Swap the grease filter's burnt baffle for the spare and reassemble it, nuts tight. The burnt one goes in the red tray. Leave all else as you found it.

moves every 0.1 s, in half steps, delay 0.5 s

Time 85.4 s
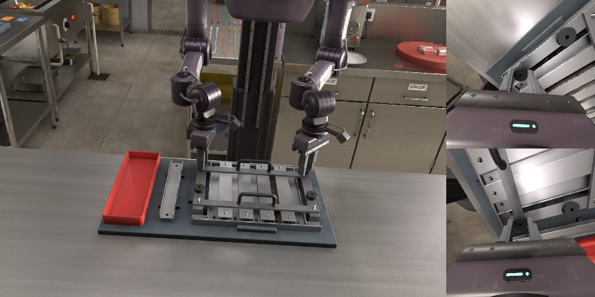C532 R497673502501600500490500401028e487616586 L572673501500600500436500423028e597616582

R500498503500382500500e500500497 L503498503500382500500e498498496
R500498503500382500500e498500496 L503498503500382500500e500500497
R500498503500382500500e498500493 L502498504500384500500e500500497
R500498503500384500500e498498490 L502498504500382500500e499500494
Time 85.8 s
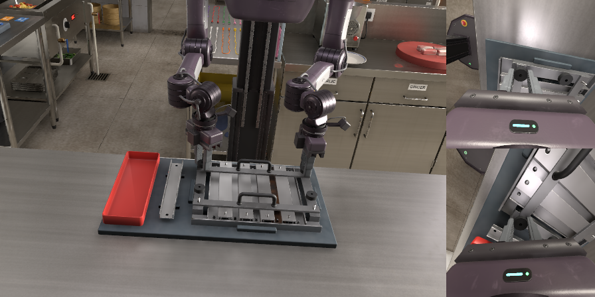C532 R497673502500600500571500430028e488615583 L572673501500600500520500402028e596615578

R500498503500392500500e499498489 L502498504500390500500e499500494
R500498503500432500500 L502498504500432500500
R500498503500476500500
hold
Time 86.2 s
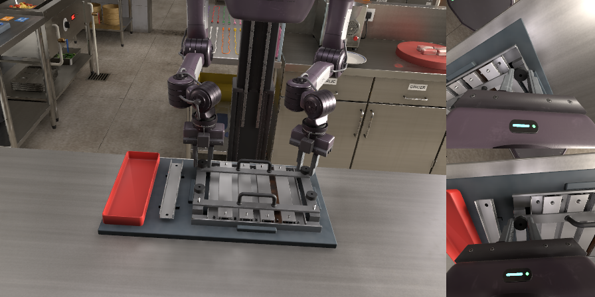C532 R497673502500600500600500501028e488615583 L572673501500600500583500445028e596615578

L500498503500500500500
hold
R500498503500502500511 L500498503500502500511
R500498503500508500500 L500498503500508500500
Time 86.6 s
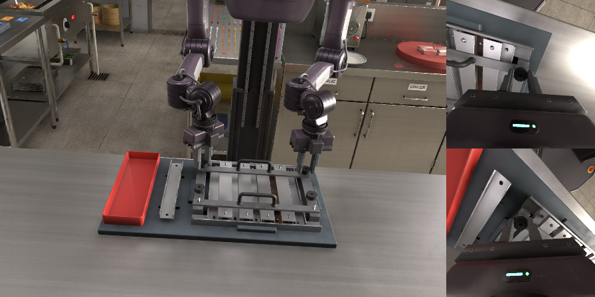C532 R497673502500600500574500568028e488615582 L572673501500600500599500515028e596615578

R500498503500520500500 L499498504500520500500
R500498503500558500500 L499498504500558500500
R500498503500596500500 L500500503500596500500
R502498501500612500500 L502500501500612500500
R502498501499614502500 L502498501500616500500
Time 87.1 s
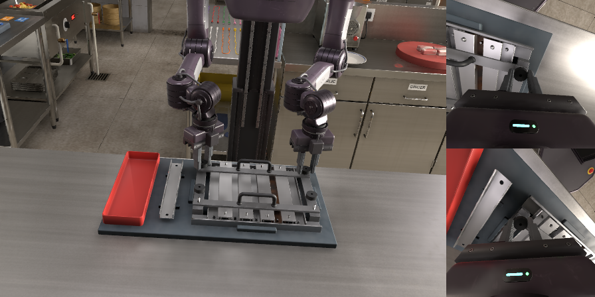C532 R497673502500600500572500569028e488615581 L572673501500600500599500516028e596615578

R500500503499614502500 L499498502500616500500
R499500502500614500500 L499498502499614502500
R502498501500614500500 L500498503499614502500
R502498501500614500500 L500498503500614500500
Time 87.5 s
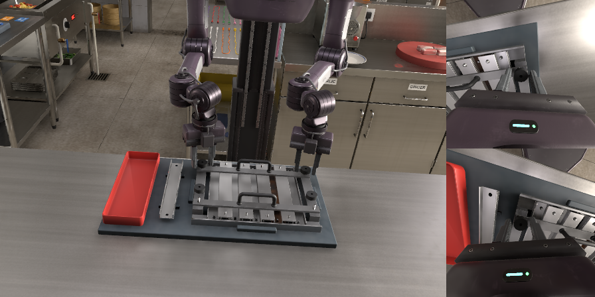C532 R497673503500600501598500522039e488615584 L572673501500600500593500463039e597615580

R500498503499616502500 L500500500500614500500
R499498502499616502500 L500500500500614500500
R499498502500614500500 L499498502500614500500
R499500502500614500500 L500498503500614500500
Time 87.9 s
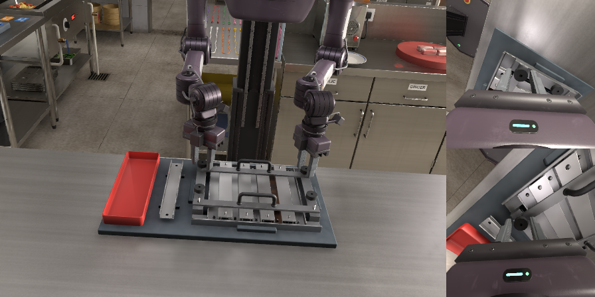C532 R497673502500600501579500439039e487616589 L572673501500600500530500405039e598616585

R502500501500614500500 L500500503500616500500
R502498501500614500500 L499500502500616500500
R499498502500616500500 L499498502500614500500
R499498502500616500500 L502498501500614500500
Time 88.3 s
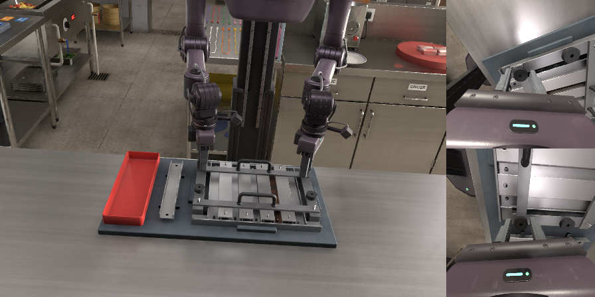C532 R497673502500600500502500400039e485616592 L572673501500600500446500416039e598616588

R500500503500614500500 L502498501500616500500
R499500502502614501500 L499498502500614500500
R500498500502616501500e496500473 L499500502500614500500
R502498501500614500500 L500500503500614500500
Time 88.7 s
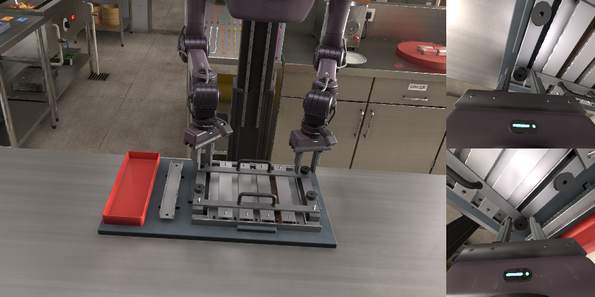C532 R497673502501600500424501435039e484616592 L572673501500600500401500489039e597616588

R500498503500614500500 L499498502500616500500e489498470
R500498503500616500500 L500498503501616498500
R499498502500616500500 L502498501500614500500
R500500503500614500500 L500500503500614500500
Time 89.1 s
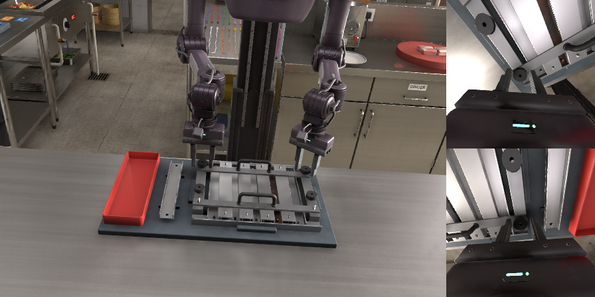C532 R497673502500600500400500506039e483616590 L572673501500600500421500561039e595616587

R500498503502614501500 L499500502500614500500e499498486
R500498503502614501500e500498484 L499498502500614500500e498500496
R499498502500614500500e502500501 L500498503500614500500e500500497
R497500503500608500500e503500503 L500498503498608499500e501500496
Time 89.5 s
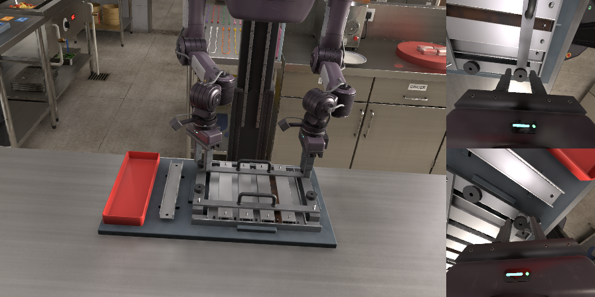C532 R497673502501600500451500587039e483616586 L572673501500600500509500600039e593616582

R500498503500566500500 L500498503500568500500
R502498501500522500500
L499498502500502500500
hold
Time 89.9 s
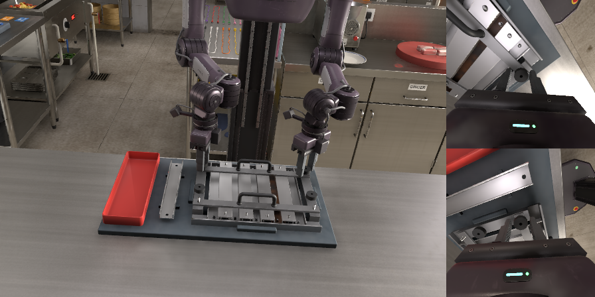C532 R497673502500600500536500593039e483615581 L572673501500600500582500557039e593615579

R500498503499498502461 L500500503500498500461
R500498503499494502500 L500500503500494500500
R499500502500480500500 L500498503500480500500
R499500502500442500500 L500498503500442500500
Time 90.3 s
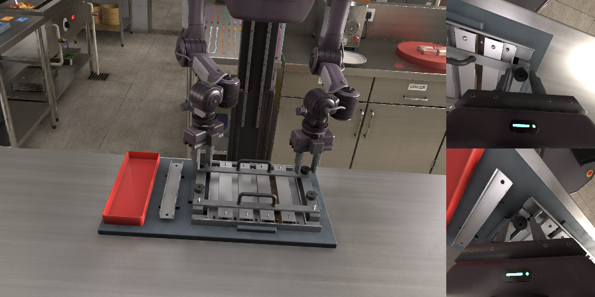C532 R497673502500600500570499571039e483615582 L572673501500600500598500519039e592615579

R500498503500404500500 L499498502500404500500
R500498503500388500500 L499498502500388500500
R499498502500384500500 L500498503500384500500
R499498502500384500500 L500498503500384500500
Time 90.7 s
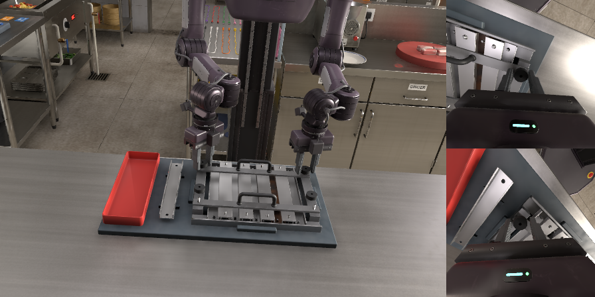C532 R497673502500600500569500573039e483615582 L572673501500600500598500521034e592615579

R499498502500386500500 L500498503500384500500
R499498502500386500500 L500498503500384500500
R499498502500384500500 L500498503500384500500
R499498502500384500500 L500498503500384500500
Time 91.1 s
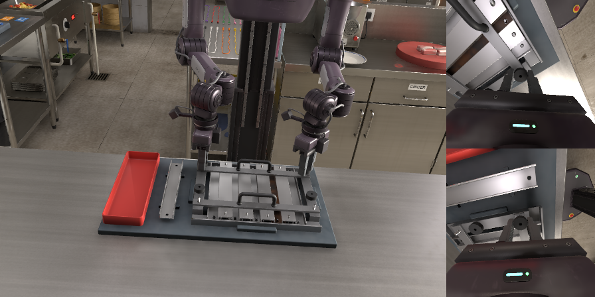C532 R497673502500600500513500599029e483616586 L572673501500600500567500574028e593616583

R500498500500386500500 L500498503500384500500
R500498500500386500500 L500498503500384500500
R500498500500386500500 L500498503500384500500
R500498500500384500500 L500498503500384500500
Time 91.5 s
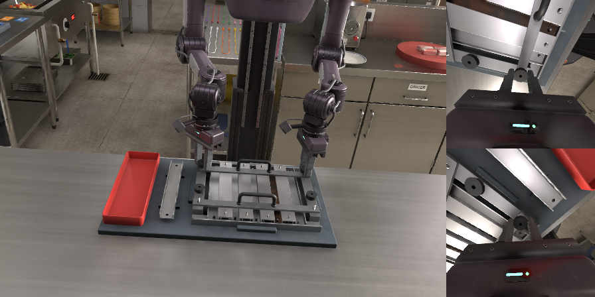C532 R497673503500600500424500565029e483616590 L572673501500600500474500596028e595616587

R502498501500384500500 L500498503500384500500
R502498501500386500500 L499498504500386500500
R502498501500386500500 L499498504500386500500
R502498501500384500500 L499498504500384500500
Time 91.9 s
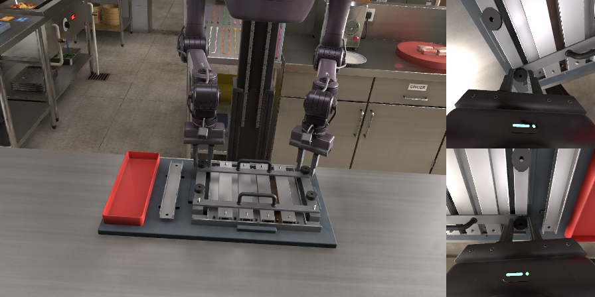C532 R497673503500600500402500482029e484616592 L572673501500600500409500541028e597616588

R502498501500384500500 L499498504500384500500
R503498503500386500500 L497498503500386500500
R503498503500386500500 L499498502500386500500
R503498503500384500500 L500498503499386502500
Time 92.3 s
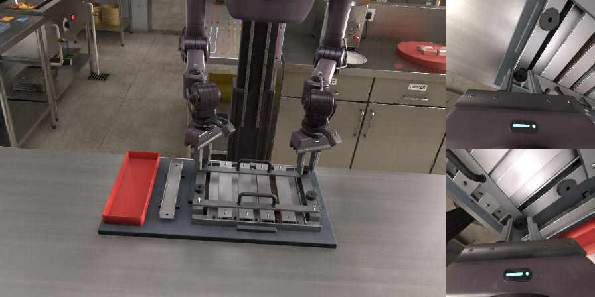C532 R497673502500600500451500413029e485616592 L572673501500600500411500455028e598616588

R503498503500384500500 L500498503499384502500
R502498504500386500500 L500498503500384500500
R500498503500386500500e502498478 L499498502500386500500
R500496503500384500500e503498490 L499496502500386500500e497498485
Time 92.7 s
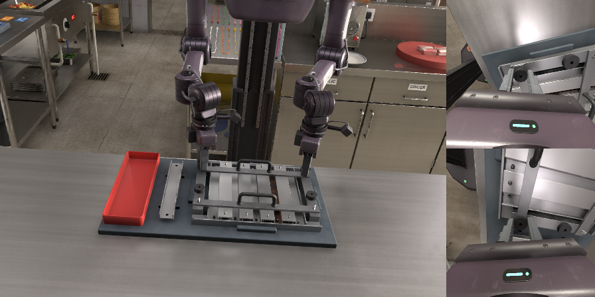C532 R497673502500600500537500407029e487616589 L572673501501600500478500402028e598616585

R500494503500384500500e507498495 L500492503500386500500e504498495
R500492503500386500500e509498495 L500490503499386502500e504500495
R500492503500394500500e512498492 L500490500499392502500e505500491
R500494503500434500500e509498492 L502494501500434500500e503498490
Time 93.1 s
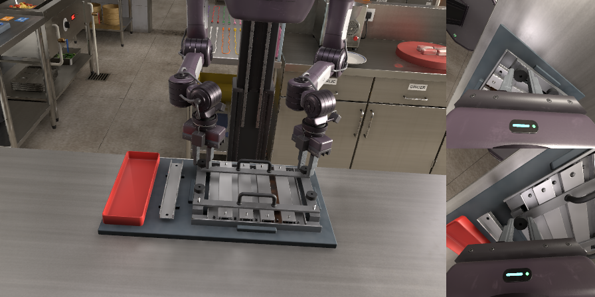C532 R497673502500600500595500470029e488616583 L572673501500600500562500422028e596615580

R500496503500476500500 L502496501500478500500
L500498503
L500498503500500500500
R500496503500508500500 L500498503500508500500
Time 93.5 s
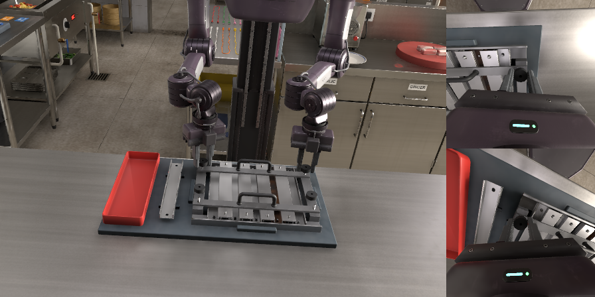C532 R497672502500600500584500554029e489615583 L572671501500600499600500497028e597615578

R500490503500546500500 L502490501500544500500
R500482500500586500500 L502482501500584500500
R501482493500602500500 L501482493500602500500
R498486483500604500500 L501488483500606500500
